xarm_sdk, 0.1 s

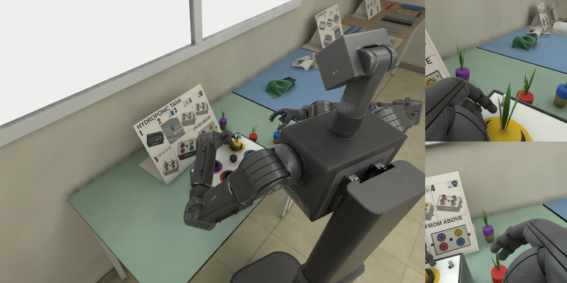R 444 -140 202, 11 76 -65, 99 -14 0, 54, tips 12 6 105, 20 72 105, 5 72 105, -8 34 56, -18 33 50. L 478 38 129, -23 -67 -71, -94 33 0, 41, tips 13 -2 105, 12 -76 106, 5 -36 62, -8 -34 55, -18 -33 50. Base. Camera -264 518 947, 66 -32 -68, -44 -90 0
right.set_servo_cartesian([444.0, -140.3, 202.4, 179.7, -49.8, 82.3])
right.set_gripper_position(567)
right.move_thumb(12.5, 5.7, 104.8)
right.move_index(19.9, 72.3, 105.2)
right.move_middle(4.9, 72.0, 105.5)
right.move_ring(-8.4, 33.9, 55.7)
right.move_little(-18.0, 33.1, 50.2)
left.set_servo_cartesian([477.5, 37.7, 128.6, 179.7, -45.0, -109.0])
left.set_gripper_position(434)
left.move_thumb(13.0, -2.2, 104.6)
left.move_index(12.5, -75.5, 105.6)
left.move_middle(5.3, -36.2, 62.2)
left.move_ring(-8.1, -34.2, 55.4)
left.move_little(-18.1, -32.8, 49.8)
base.move(0.0, 0.0, 0.0)

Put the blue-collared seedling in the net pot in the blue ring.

right.set_servo_cartesian([444.2, -140.3, 202.3, 179.6, -49.8, 82.3])
right.set_gripper_position(574)
right.move_thumb(12.5, 2.2, 104.8)
right.move_index(17.9, 77.8, 106.2)
right.move_middle(4.4, 62.0, 100.5)
right.move_little(-17.8, 33.2, 50.2)
left.set_gripper_position(435)
left.move_thumb(12.9, -2.3, 104.6)
left.move_index(12.5, -75.8, 105.6)
left.move_middle(5.3, -36.3, 62.3)
left.move_ring(-8.1, -34.2, 55.5)
left.move_little(-18.3, -33.0, 49.3)
base.move(0.0, -0.1, 0.0)
